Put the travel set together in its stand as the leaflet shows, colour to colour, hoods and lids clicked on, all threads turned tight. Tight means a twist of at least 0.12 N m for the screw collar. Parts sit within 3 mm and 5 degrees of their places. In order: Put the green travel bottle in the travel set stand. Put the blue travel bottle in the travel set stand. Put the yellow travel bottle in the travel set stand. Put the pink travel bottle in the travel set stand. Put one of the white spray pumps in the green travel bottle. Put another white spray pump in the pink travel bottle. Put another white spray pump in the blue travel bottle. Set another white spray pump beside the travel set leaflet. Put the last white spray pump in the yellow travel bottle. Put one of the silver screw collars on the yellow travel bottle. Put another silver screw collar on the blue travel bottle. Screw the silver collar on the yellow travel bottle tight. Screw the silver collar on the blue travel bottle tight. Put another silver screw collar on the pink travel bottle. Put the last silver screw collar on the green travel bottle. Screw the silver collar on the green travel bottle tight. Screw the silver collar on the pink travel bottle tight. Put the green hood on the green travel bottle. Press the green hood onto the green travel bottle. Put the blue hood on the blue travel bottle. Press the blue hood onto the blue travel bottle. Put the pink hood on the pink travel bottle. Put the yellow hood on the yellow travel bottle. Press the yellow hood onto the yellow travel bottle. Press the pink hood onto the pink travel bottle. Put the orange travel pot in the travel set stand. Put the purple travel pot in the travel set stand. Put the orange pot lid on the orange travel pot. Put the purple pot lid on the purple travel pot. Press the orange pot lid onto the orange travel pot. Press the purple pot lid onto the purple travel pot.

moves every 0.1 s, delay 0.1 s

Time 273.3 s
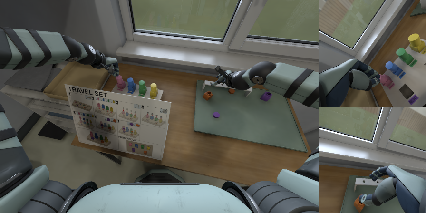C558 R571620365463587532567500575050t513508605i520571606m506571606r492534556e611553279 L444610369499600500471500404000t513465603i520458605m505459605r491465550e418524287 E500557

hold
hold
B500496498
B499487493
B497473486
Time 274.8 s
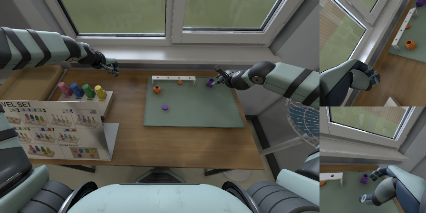C558 R570621365463587532566501575050t513508605i520571606m506571606r492534556e607553280 L443610369499600500471499404000t513465603i520458605m505459605r491465550e414524287 E500557

hold
hold
hold
R503500498
hold
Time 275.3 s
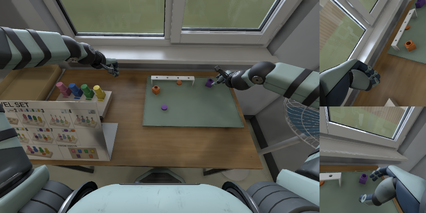C558 R571620365463587532567500575050t513508605i520571606m506571606r492534556e611553279 L444610369499600500471500404000t513465603i520458605m505459605r491465550e418524287 E500557

hold
hold
hold
hold
R500500501499499499500 L502500499
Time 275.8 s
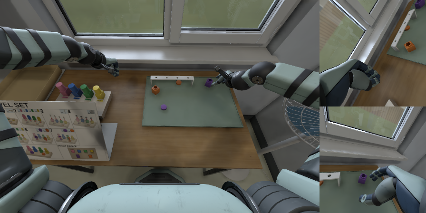C558 R571620365463587532567500575050t513508605i520571606m506571606r492534556e611553279 L444610369499600500471500404000t513465603i520458605m505459605r491465550e418524287 E500557

R502503512496497494500 L512504501500504500500t500502500i500499500m500497500r500500501
R505508525492494488500 L524510503500508500500t499513502i501488502m500485502r500501503
R507513540488491483500 L535516505500511500500t499525501i502476501m501476501r500501504
R508517547486489479500 L543519506500513499500t500525500i500478500m500475500r500501504
R507516545486489479500 L546520506500514499500i499483498m500483499
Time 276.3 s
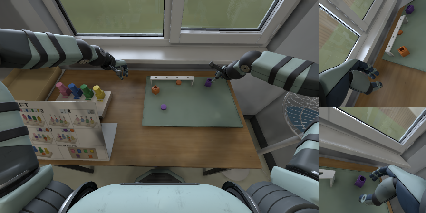C558 R573625377478596517558499581050t513508605i520571606m506571606r492534556e601551289 L456615371499600500460499408026t512480605i522442607m506442606r491466554e422527291 E500557

R507515538488491481500e434514539 L545519506500513500500t500508500i498491499
R505515527492493486500e443517529 L546518505501514500500
R502517514 L550519506501515499500
R501516504 L548521505500515499500i500499500
L544522505500513500500
